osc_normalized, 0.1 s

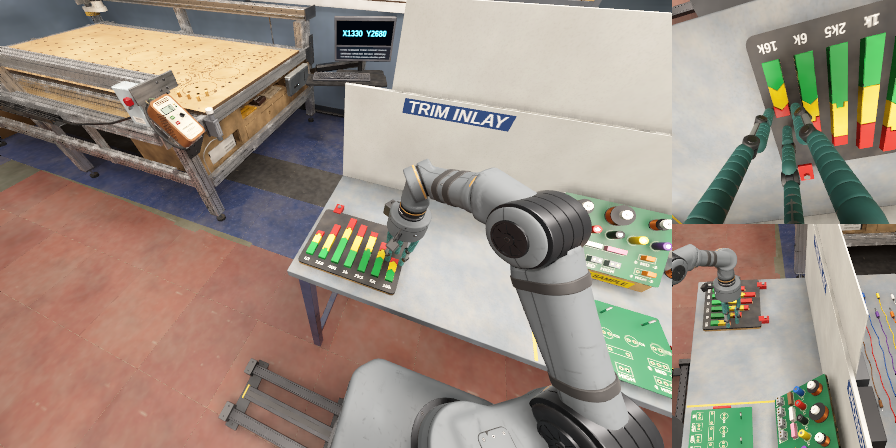R 465 172 24, -1 1 -100, -48 88 1, 32. Base. Camera 12 196 673, 60 23 -77, 35 -94 0

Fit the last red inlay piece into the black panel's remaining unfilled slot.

[0.000, 0.000, 0.019, 0.000, 0.000, 0.000, 0.50, 0.000, 0.000, 0.000]
